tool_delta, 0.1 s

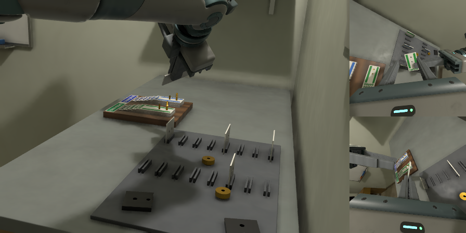R 11 166 851, -12 61 78, 49 72 -49, 1. L 17 122 919, 41 80 -43, 9 -51 -86, 63. Base. Camera 338, 2 30 95, 100 -6 0

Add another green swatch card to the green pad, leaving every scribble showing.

R504480515511510509499 L500499500499500500500 B500500500
